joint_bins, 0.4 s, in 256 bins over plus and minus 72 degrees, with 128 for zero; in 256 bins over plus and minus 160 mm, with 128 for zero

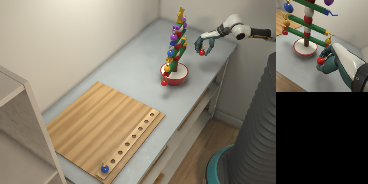R joints -14 37 123 24 -57 44, 421 -314 142, 19 30 -94, 95 -28 10, 29, tips 15 23 124, 21 67 126, 4 68 125, -12 61 121, -28 63 110. Torso joints 392. Base. Camera 550 981 1074, 12 -70 -70, -99 -17 0

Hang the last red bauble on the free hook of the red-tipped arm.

146 143 99 167 133 92 37 127 129 128 128 127 128 129 127 127 128 128 128 128 128 128 128 128 128 128
